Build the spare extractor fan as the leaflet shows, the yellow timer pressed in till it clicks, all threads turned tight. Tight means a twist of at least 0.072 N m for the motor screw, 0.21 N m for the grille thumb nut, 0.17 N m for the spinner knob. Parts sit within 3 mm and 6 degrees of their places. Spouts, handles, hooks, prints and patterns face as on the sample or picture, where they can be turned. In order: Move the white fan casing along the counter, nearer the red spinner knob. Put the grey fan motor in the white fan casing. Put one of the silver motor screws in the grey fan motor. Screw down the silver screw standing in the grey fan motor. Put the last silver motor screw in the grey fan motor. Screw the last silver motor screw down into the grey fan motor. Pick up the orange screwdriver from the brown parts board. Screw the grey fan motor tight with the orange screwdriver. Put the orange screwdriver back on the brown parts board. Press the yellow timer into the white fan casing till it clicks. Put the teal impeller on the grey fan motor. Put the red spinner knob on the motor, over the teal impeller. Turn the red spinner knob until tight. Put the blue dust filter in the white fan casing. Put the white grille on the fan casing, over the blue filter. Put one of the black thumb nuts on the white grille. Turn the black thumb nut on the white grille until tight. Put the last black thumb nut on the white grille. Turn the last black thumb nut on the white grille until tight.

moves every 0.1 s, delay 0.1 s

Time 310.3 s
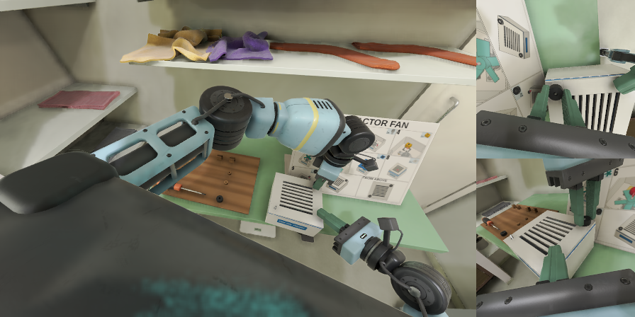C548 R563617300454536581587500549000e585624183 L569616326501600502430502429023e494547316

L501500500500551500500e500501500
L501500500500551500500
L500500500500551500500
L500500500500546500500e500500500
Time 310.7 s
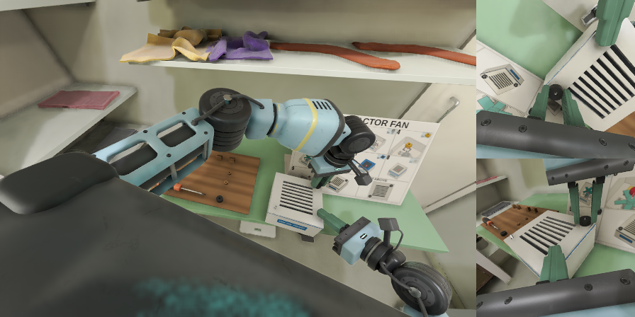C548 R563617300454536581587500549000e584624183 L569616326501600502400501507023e494548316

L500500500500538500500
L500500500500526500500
L500500500500513500500
hold
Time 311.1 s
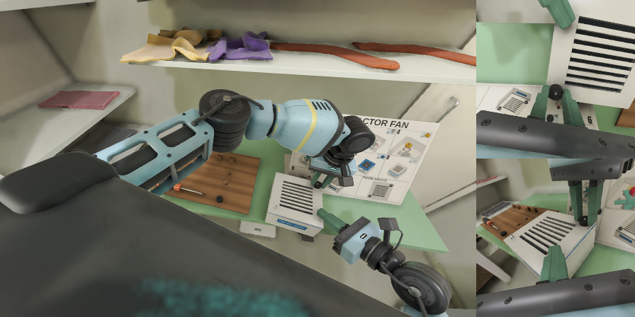C548 R563617300454536581587500549000e584624183 L569616326501600502407500537023e494548316

hold
hold
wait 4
L500501500500503500500
L500501500500507500500
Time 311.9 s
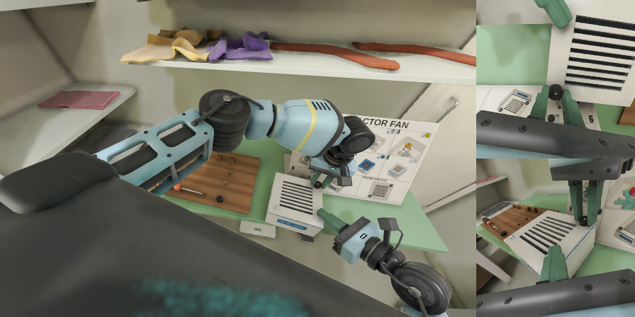C548 R563617300454536581587500549000e584624183 L569616326501600502408500540023e494548316

L500501500500511500500
L500501500500513500500
L500501500500512500500
L500501500500510500500
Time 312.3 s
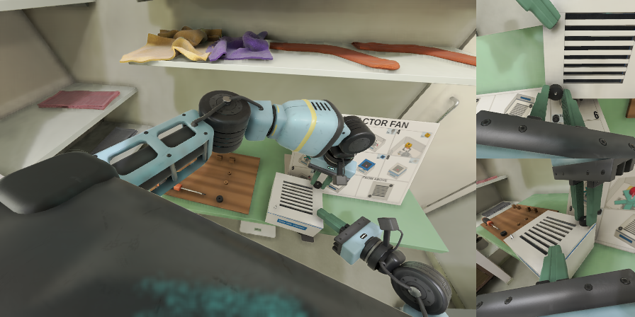C548 R563617300454536581587500549000e584624183 L569616326501600502415500553023e494549316

L500501500500506500500
hold
hold
L500501500500505500500
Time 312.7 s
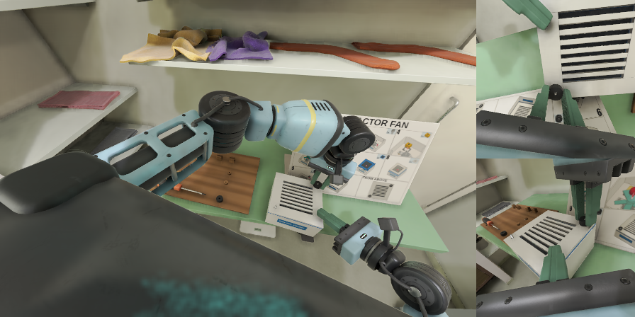C548 R563617300454536581587500549000e584624183 L569616326501600502418500557023e494549316

L500501500500509500500
L500501500500513500500
L500501500500515500500
L500501500500514501500e501497499
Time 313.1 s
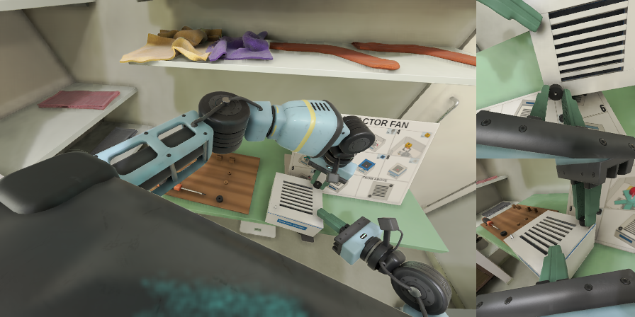C548 R563617300454536581587500549000e584624183 L569616326501600502428499569023e494549316

L500501500500511501500
L500501500500507500500
hold
hold
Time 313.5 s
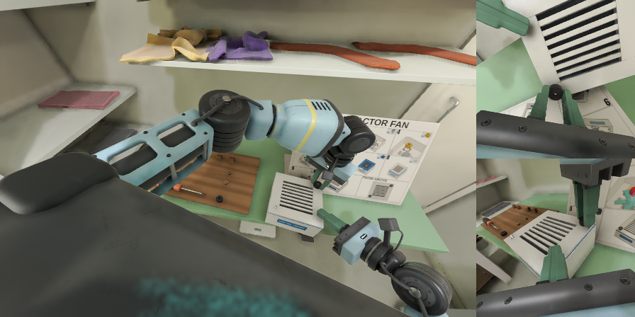C548 R563617300454536581587500549000e584624183 L569616326501600502435499576023e494548316

L500501500500505500500
L500501501500510500500
L500501501500515500500
L500501501500517500500
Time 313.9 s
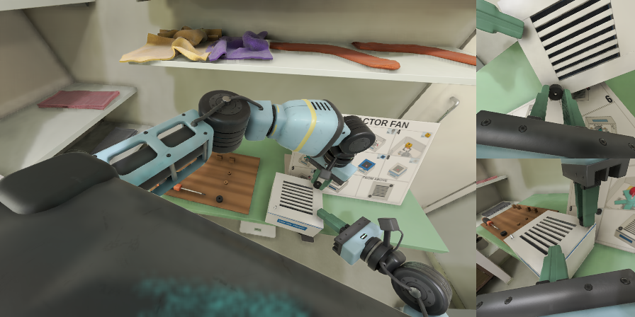C548 R563617300454536581587500549000e584624183 L569616326501600502445499584023e494549316

L500501500500516500500
L500501500500513500500
hold
hold
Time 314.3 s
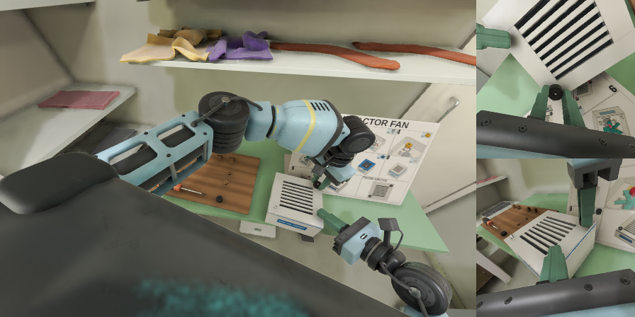C548 R563617300454536581587500549000e584624183 L569616326501600502460499591023e493549316

hold
L500500501501502500513
hold
hold
L501500500500500500500
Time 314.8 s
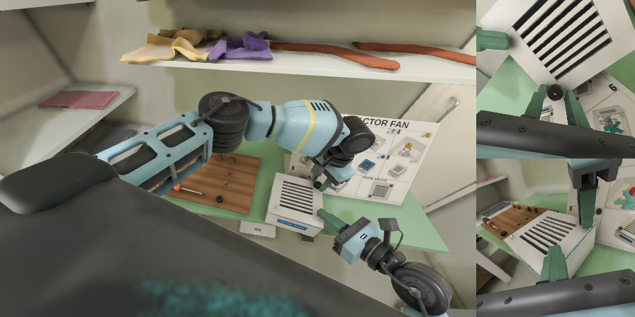C548 R563617300454536581587500549000e584624183 L569616326501600502461498592036e493549316

hold
hold
hold
L497491501500498500504
L494483501500495500500
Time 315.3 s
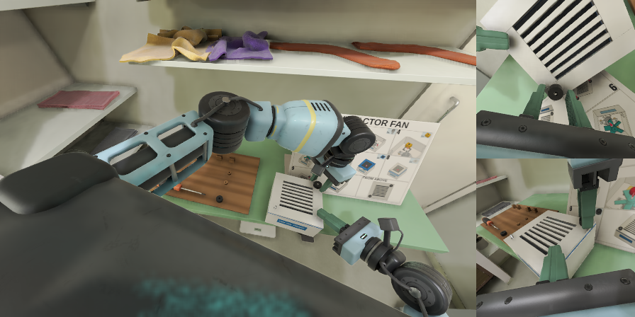C548 R563617300454536581587500549000e584624183 L569615326501600502460498592036e493548316

L487485500500490500500e487486509
L480493499500485501500e482489512
L478496500500482501500e480491513
L478498500499481500500
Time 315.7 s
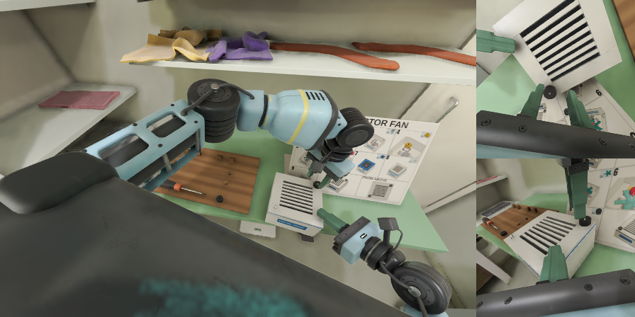C548 R563617300454536581587500549000e585624183 L562610326500600503445498583040e486544322

L478496500500482500500
L478496500500482500500
L479497500499482501500
L479498500499482501500
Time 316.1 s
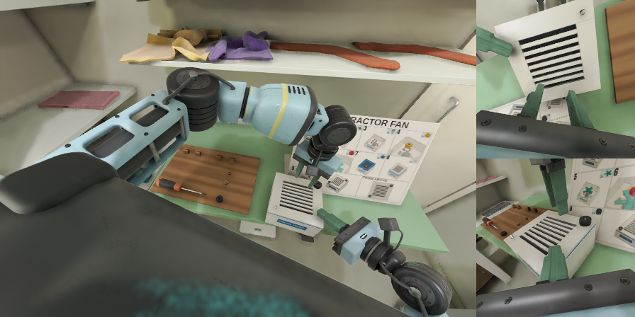C548 R563617300454536581587500549000e584624183 L552608325500600502424499564040e476541326

L478499500500482500500e480492507
L478500500500482500500
L478500499500482501500
L478501499500482501500
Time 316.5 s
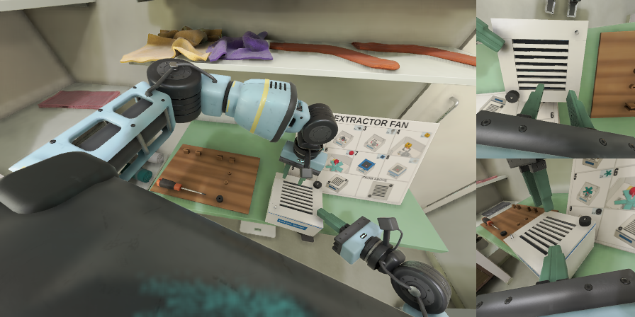C548 R563617300454536581587500549000e585624183 L543608325500600502409499541040e467539330

L478500500500482500500
L478501500500482500500
L478502500499482500500
L479503500499482500500e481496504
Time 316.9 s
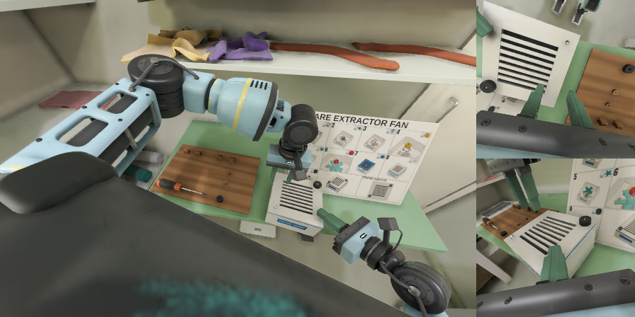C548 R563617300454536581587500549000e585624183 L532608325500600502401500511040e458538332

L479504500500482501500
L478504499500483501500
L478504499500483500500
L478505500500482500500
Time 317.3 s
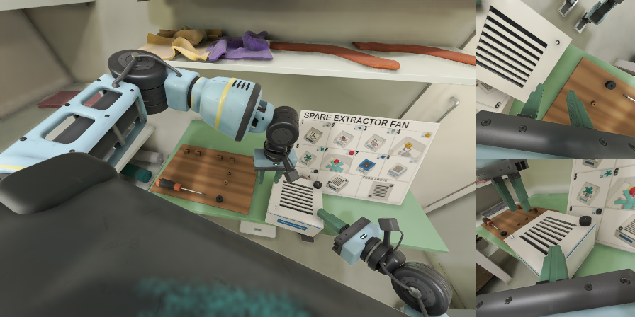C548 R563617300454536581587500549000e584624183 L523610324500600501401500487040e449536333

L478506500500482501500
L478506499500482501500
L479507499500482500500e480499500
L479507500500482500500e480499499
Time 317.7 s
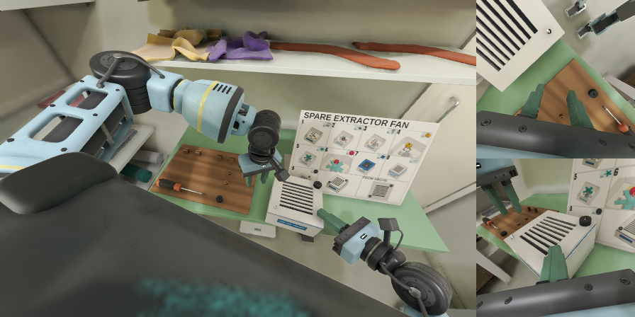C548 R563617300454536581587500549000e584624183 L513612323499600501408500460040e440537333

L478507500499482500500e480501499
L478508500499482500500
L478510500500482500500
L479509499500482500500
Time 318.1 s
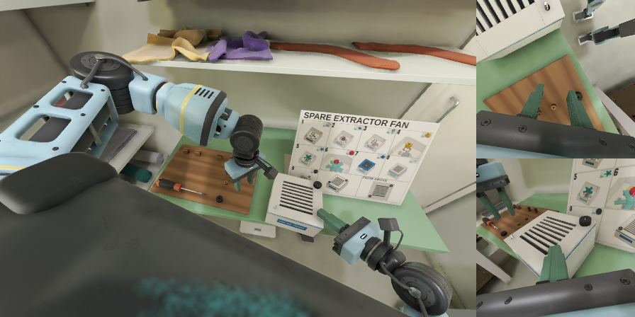C548 R563617299454536581587500549000e584624183 L503616323500600500423500436040e430538332

L478510499500482501500
L478511499500483501500
L478512500500483500500
L479512500500482500500
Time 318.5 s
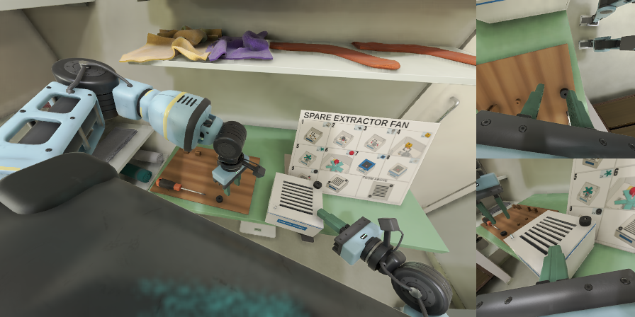C548 R563617300454536581587500549000e584624183 L493620322500600500443500418040e421541331

L479511500500483500500
L481510499500484500500e483503494
L486507499500488500500
L492504500500493501500
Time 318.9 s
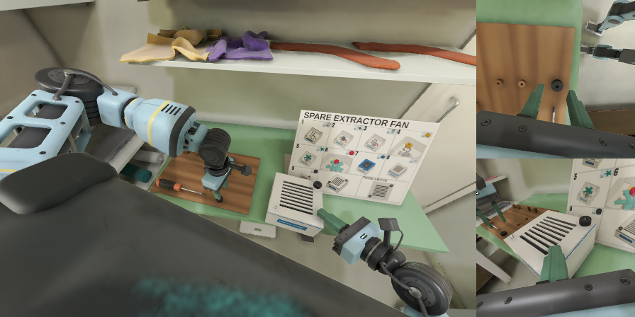C548 R563617300454536581587500549000e585624183 L485625322501600500466501406040e413543328

L496503500
L499501501500499500500
hold
hold
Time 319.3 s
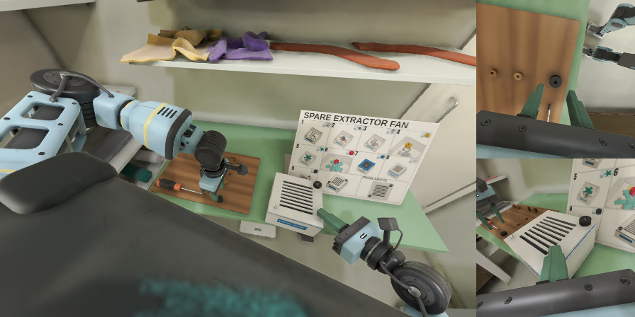C548 R563617300454536581587500549000e585624183 L483626322500600500470500404040e412543328

hold
hold
L501500501
hold
L501500501
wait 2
L500504500
L500509500
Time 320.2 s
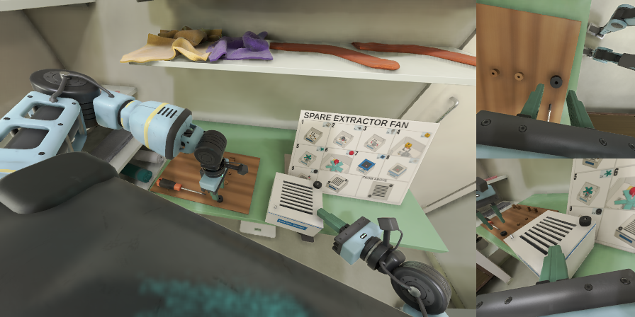C548 R563617300454536581587500549000e585624183 L483626323500600500470500405040e413544328

L501514499
L501517499
L501517499
L500515499
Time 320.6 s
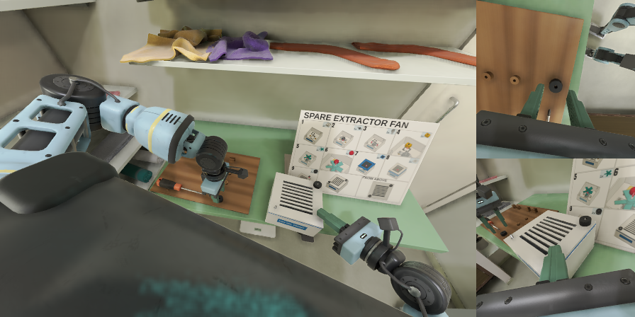C548 R563617300454536581587500549000e584624183 L484632322500600500470500405040e415547329

L500511500
L500507500
hold
hold
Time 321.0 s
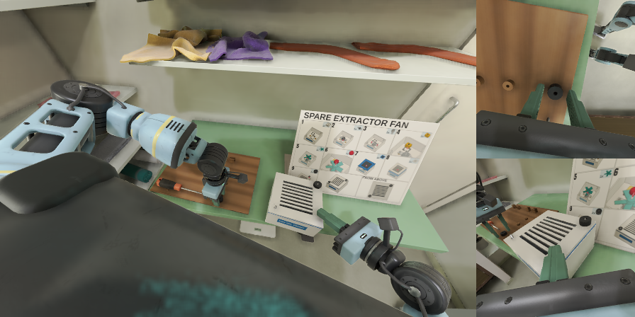C548 R563617300454536581587500549000e585624183 L484637322500600500470500405040e415549329

L500500501500500500460
hold
hold
hold
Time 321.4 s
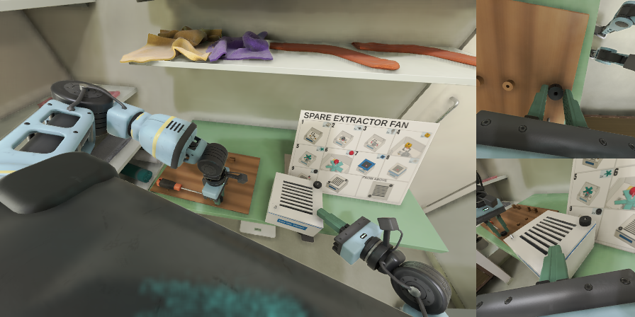C548 R563617300454536581587500549000e585624183 L484637322500600500470500405024e415549329

hold
hold
L501494500
L501487500
L502480500500499500500
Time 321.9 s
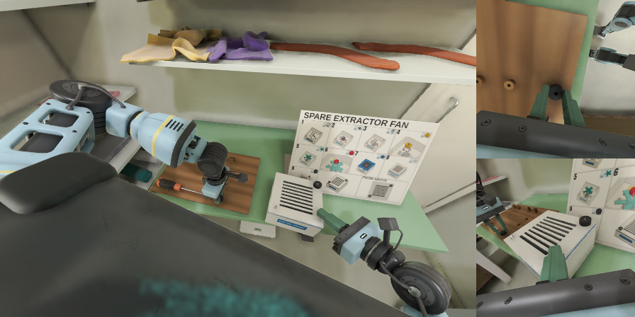C548 R563617300454536581587500549000e585624183 L484634322500600500470500405024e415548329

L505476499499496500500e501485500
L512479496500490501500
L518485494500485501500
L522490493500483500500
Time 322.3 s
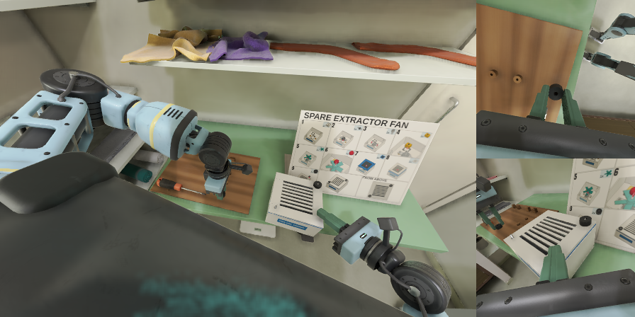C548 R563617300454536581587500549000e585624183 L488625321500600500484500401024e418543330

L523491493500482500500
L523492492500481500500
L524492492500481500500
L524491492500482500500
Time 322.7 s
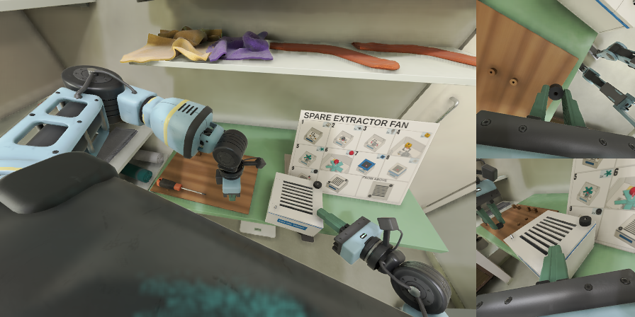C548 R563617300454536581587500549000e585624183 L499621317500600500513500401024e428543332

L524491492500482500500e525494503
L524491492500481500500
L524491492500481500500
L524491492500481500500
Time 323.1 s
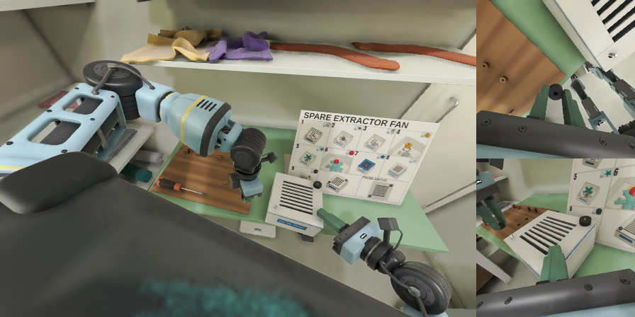C548 R563617300454536581587500549000e584624183 L509617313500600500540500408024e439541333

L524492492500481500500
L523492492500481500500
L523491492500481500500
L524491492500481500500
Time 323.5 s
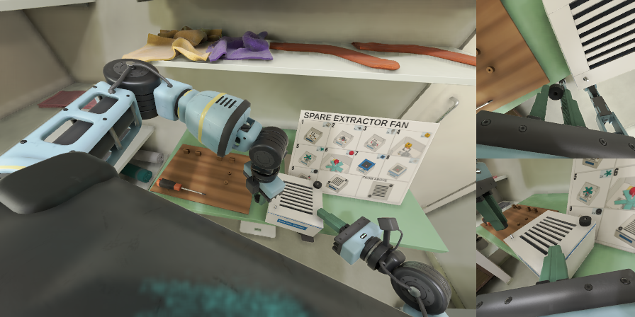C548 R563617300454536581587500549000e585624183 L521612309500600500568500426024e450540333

L524491492500482500500e525493496
L523492493500483500500
L520494493500484500500
L512498496500490500500
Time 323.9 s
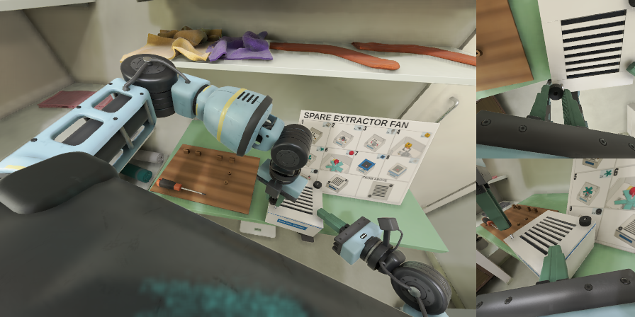C548 R563617300454536581587500549000e584624183 L530609306500600500584500445024e460538331

L504500499
hold
hold
L499505499501500500500
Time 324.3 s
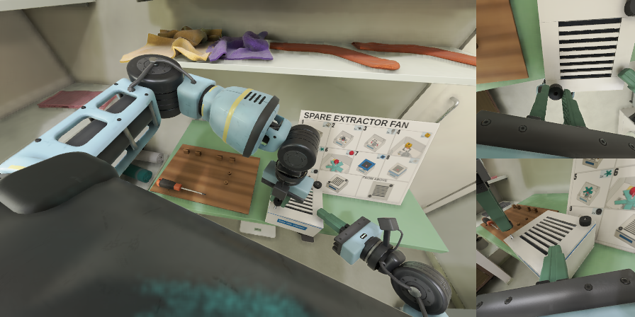C548 R563617300454536581587500549000e585624183 L531609306500600500584500446024e461538331

L498511498502500500500
L499512498
L500510500
L500508501
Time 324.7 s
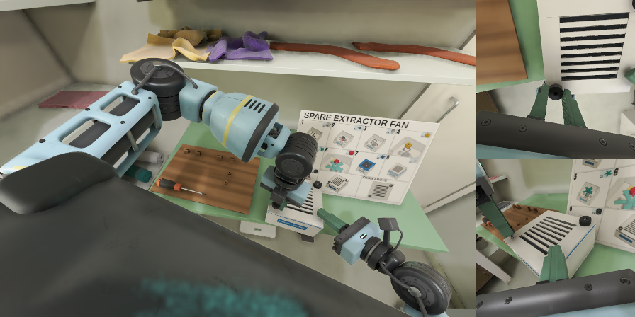C548 R563617300454536581587500549000e584624183 L530614306500600502584501446024e461540331

L500507500
L500505500
L500503501
L500502501
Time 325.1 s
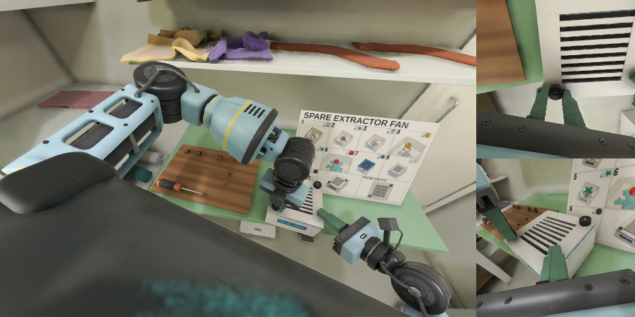C548 R563617300454536581587500549000e585624183 L530616305501600502584500446024e461541331

hold
hold
L500502501501512500500
L500502501501526500500e502498500
L500502501500538501500
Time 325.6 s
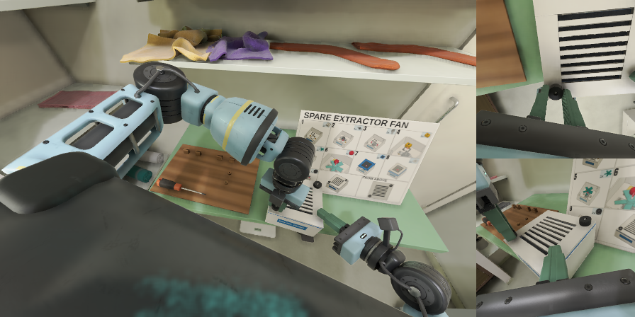C548 R563617300454536581587500549000e585624183 L530616305501600502577500436024e462541331

L500502501500546501500
L500502501501549501500e502499499
L500502501501550501500
L501502501501551501500
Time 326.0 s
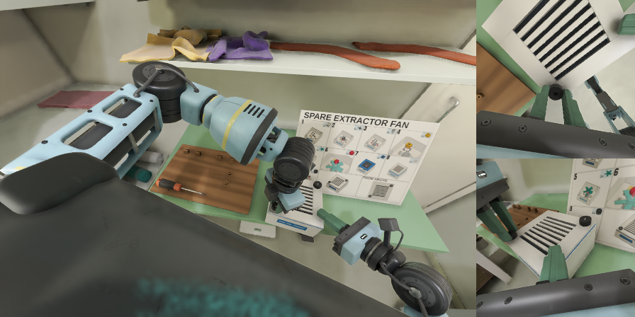C548 R563617300454536581587500549000e585624183 L530616305501600502519502402024e461541331

L501502501501550501500e502498499
L501502500501550501500
L501502500501550500500
L500502500500550500500e501499500
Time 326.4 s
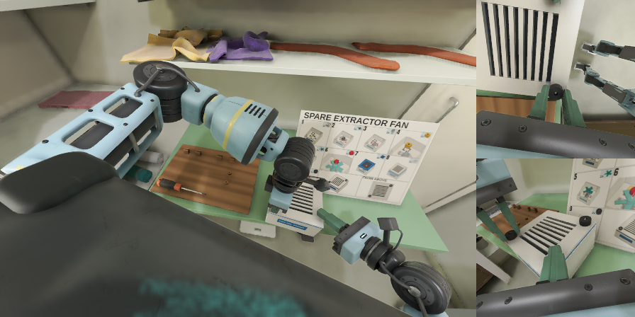C548 R563617300454536581587500549000e585624183 L530616306501600502446502416024e462541331

L500502500500550500500
L500502500500550500500
L500502500500550500500
L500502500500550500500e502498500
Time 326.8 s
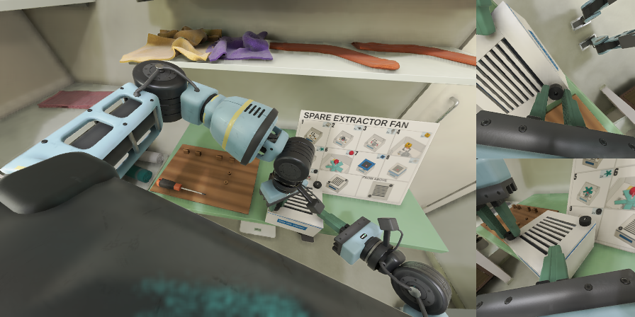C548 R563617300454536581587500549000e584624183 L530616306501600502401501485024e461541331

L500502500500550501500
L500502500500550501500
L500502500500550500500
L500502500500550501500e501499499
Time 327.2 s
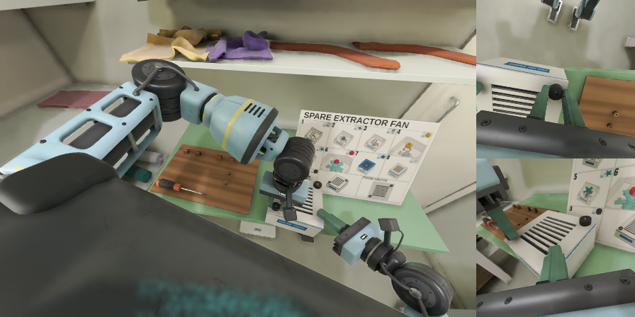C548 R563616299454536581587500549000e584624183 L530615305501600502413500549024e461541331

L500502500501550501500
L500502500501550501500
L500502500500548501500e501499500
L499502500500541501500
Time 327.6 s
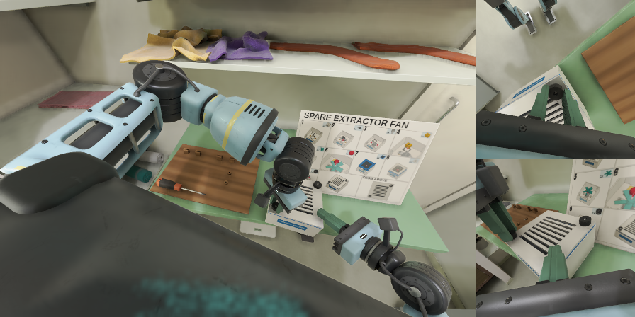C548 R563617300454536581587500549000e585624183 L530616306501600502470499595024e462540331

L499502500501532501500
L499502500501518501500
hold
hold
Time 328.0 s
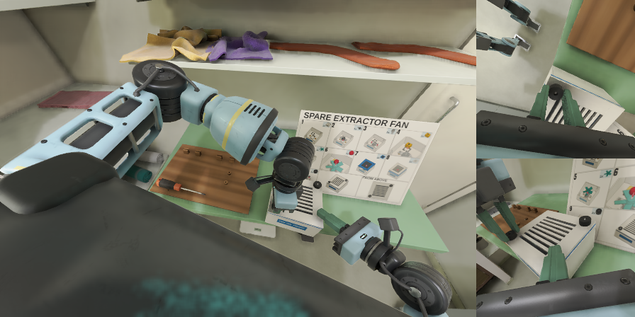C548 R563617300454536581587500549000e584624183 L530616305501600502508498600024e461540331

L500502501501500501512
hold
L500501500
L500499500500500500500
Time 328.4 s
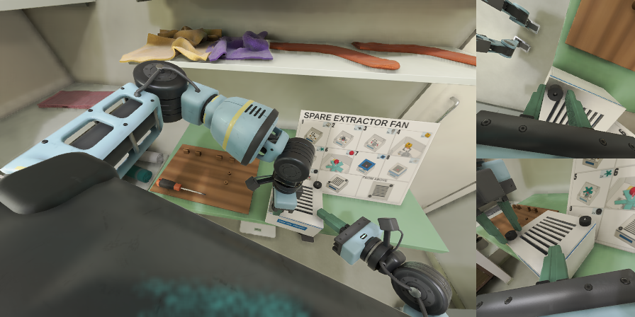C548 R563617300454536581587500549000e584624183 L530616305501600502509498600036e462540331

L500500500500498500500
L500500500500487500500
L500500500500474500500
L501500501500461499500e500498500
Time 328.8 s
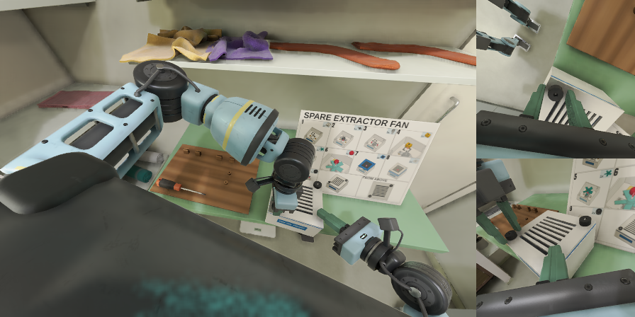C548 R563617300454536581587500549000e584624183 L530616305500600502495498600036e462541331

L501501501500453499500
L500501500500450500500
L500500500500449500500e500499500
L500500501500449500500
